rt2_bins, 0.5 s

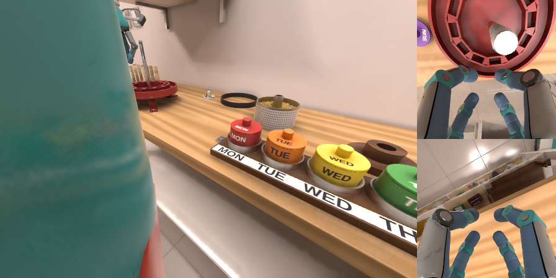R 283 -682 131, 0 1 -100, 79 62 1, 29, tips 0 -22 123, 21 0 123, 0 21 123, -21 0 123. L 155 672 147, 0 0 -100, 85 -53 0, 33, tips 0 23 123, 23 0 123, 0 -23 123, -23 0 123. Base. Head 60 31. Camera 122 77 178, 43 74 -52, 86 -51 0

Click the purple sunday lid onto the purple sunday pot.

0 128 128 128 128 128 128 196 128 128 128 128 128 128 128 128 128 128 128 128 129 217 104 128 128 126 188 128 128 128 128 128 128 128 128 128 128 128 128 128 128 128 128 128
